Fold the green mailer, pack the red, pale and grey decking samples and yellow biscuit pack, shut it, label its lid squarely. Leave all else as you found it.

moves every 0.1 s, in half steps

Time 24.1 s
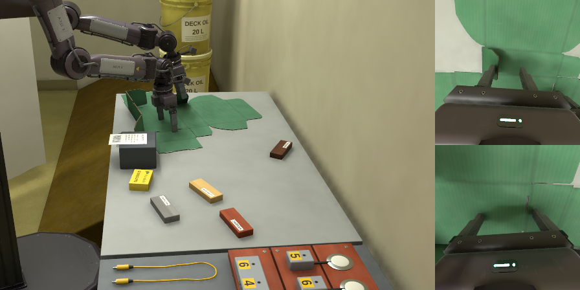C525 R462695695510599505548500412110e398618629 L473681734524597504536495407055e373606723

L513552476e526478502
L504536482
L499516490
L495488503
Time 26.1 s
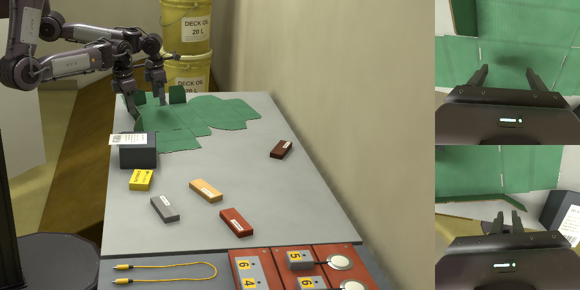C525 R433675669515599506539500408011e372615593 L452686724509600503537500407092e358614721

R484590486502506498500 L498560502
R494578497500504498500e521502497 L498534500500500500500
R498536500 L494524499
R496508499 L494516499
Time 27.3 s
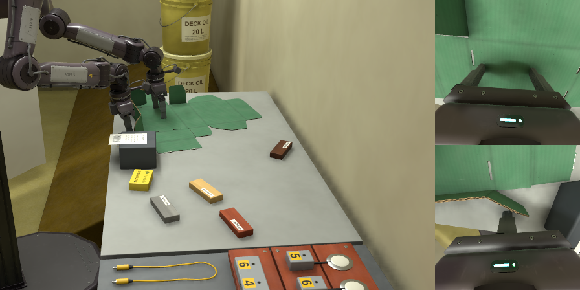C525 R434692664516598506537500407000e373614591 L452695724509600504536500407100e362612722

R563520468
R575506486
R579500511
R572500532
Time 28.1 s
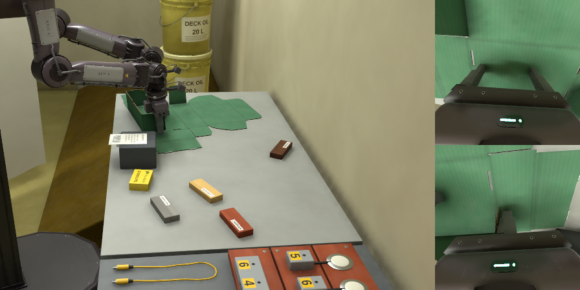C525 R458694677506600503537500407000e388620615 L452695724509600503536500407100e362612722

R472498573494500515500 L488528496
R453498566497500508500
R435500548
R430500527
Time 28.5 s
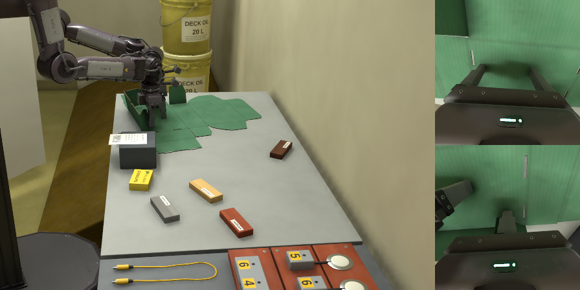C525 R446694690500600500537500407000e389620623 L452695724509600503536500407100e362612722

R454500512
R492500503
R533500492
R561500482
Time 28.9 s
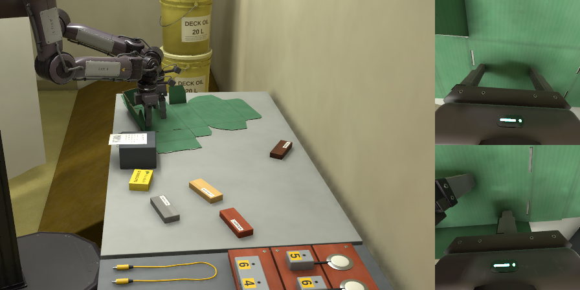C525 R447694690501600500537500407000e388620623 L452695724509600504536500407100e362612722

R563500468
R550498456
R535494452501500496500
R523490453503500490500
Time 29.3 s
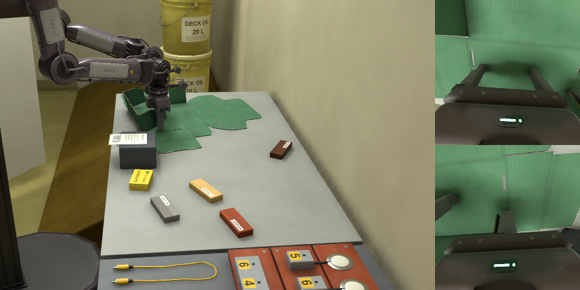C525 R457693681502600501537500407000e391620622 L452695724509600503536500407100e362612722

R510484453504500486500
R504474456504500486540
R507448475505500493540
R521426495505500497540
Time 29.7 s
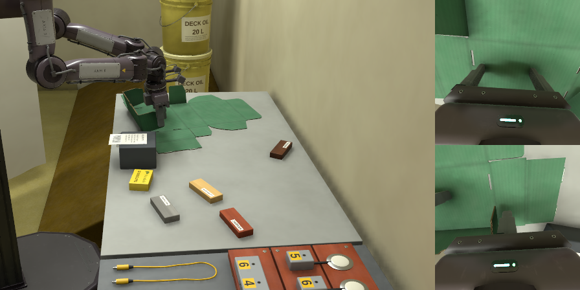C525 R459684673510599505537501407000e385620614 L452695724509600504536500407100e362612722

R549440511504502499540
R578468517504502499540
R595488517506500499534
R599498517506500499500
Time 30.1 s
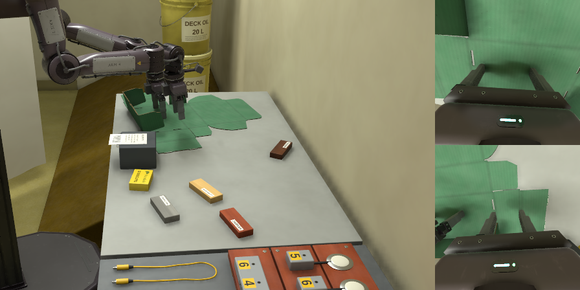C525 R476677676511599509536504407054e392619623 L452695724509600503536500407100e362612722

R597504517505500497500
R591512516505500497500
R567542511505500497500
R538566505505500497500
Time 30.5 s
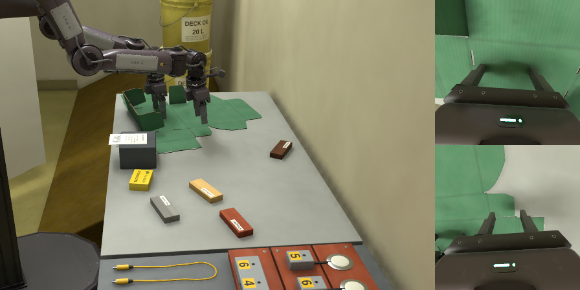C525 R493682679513598512536507407054e408615630 L452695724509600503536500407100e362612722

R514550500
R504516501502500498500
hold
hold
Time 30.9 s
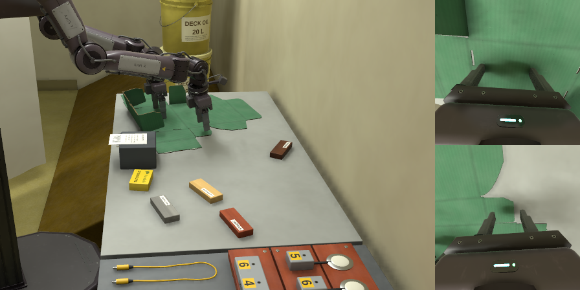C525 R495688680514598514536508407054e410614630 L452695724509600504536500407100e362613722

R498502500
hold
R500502500
R500502500
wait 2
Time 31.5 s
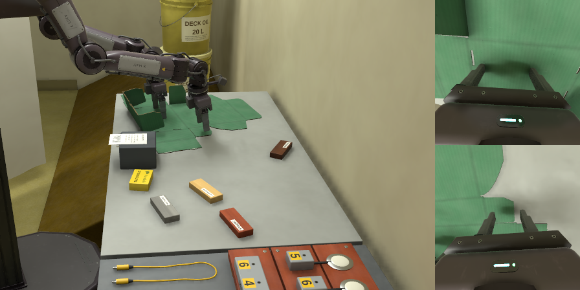C525 R495688680514598514536508407054e410614630 L452695724509600503536500407100e362613722

R497510504
R497520506
R499522506
R499522506
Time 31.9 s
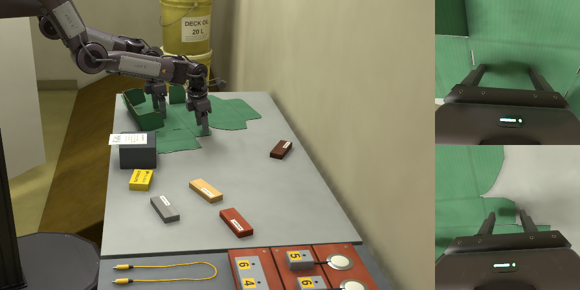C525 R494692680513598514536508407054e411613630 L452695724509600503536500407100e362613722

R499520508
R497520508
R494512511
R494504513
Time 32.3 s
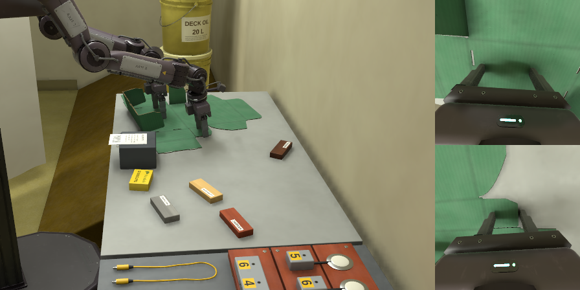C525 R494695682514598513536508407055e413613631 L452695724509600504536500407100e362612722

R494504511
hold
R497500508
R495494507
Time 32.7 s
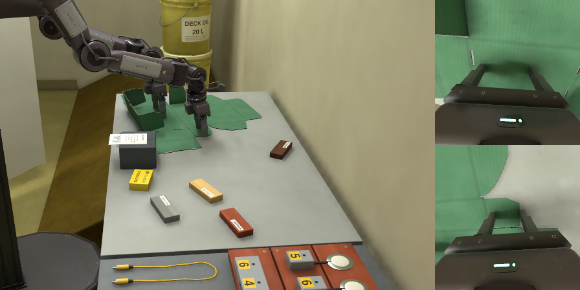C525 R493695683514598513536507407055e413612632 L452695724509600504536500407100e362612722

R495486507
R495480509
R494476513
R492472517
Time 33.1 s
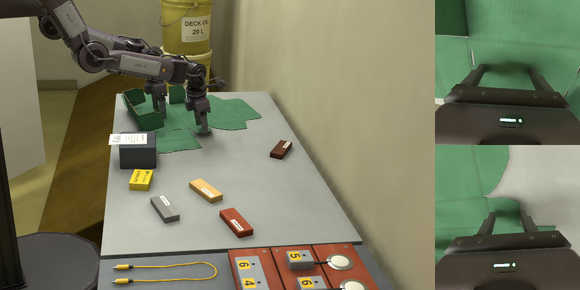C525 R493691683514598513536507407055e411613631 L452695724509600503536500407100e362613722

R489468523
R486466530
R482468540
R477472553
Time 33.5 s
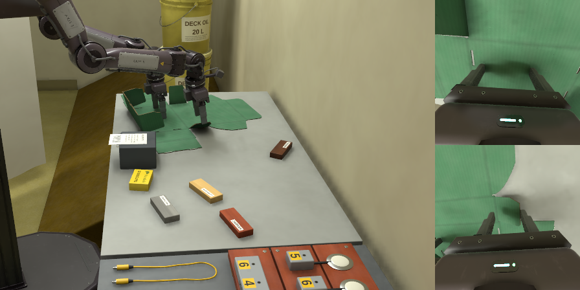C525 R492683687514598512536506407056e410614632 L452695724509600504536500407100e362612722

R470486571504498503500
R464502586
R462522590
R465542580
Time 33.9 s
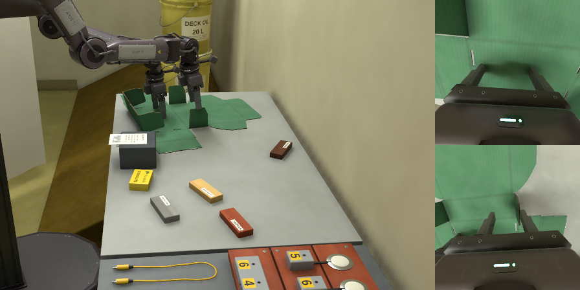C525 R486676702515598511536505407054e411612638 L452695724510599504536500407100e362612722

R474566559
R483576538
R490562527
R491542521
